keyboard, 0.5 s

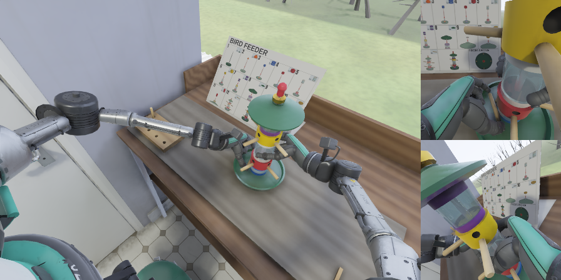R 146 464 386, -89 40 22, 24 0 97, 43, tips 16 16 124, 23 72 125, 7 76 124, -10 43 56, -22 41 51. L 131 560 417, 51 81 -28, -49 0 -87, 50, tips 17 -3 124, 15 -92 126, 7 -44 74, -10 -40 65, -21 -39 59. Base. Camera 1538, -1 74 67, 100 1 0

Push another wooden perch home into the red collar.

R> x15 L> x21 thumb 1 -15 0 index 1 15 0 middle 0 0 -7 ring 0 0 -6 little 1 0 -5
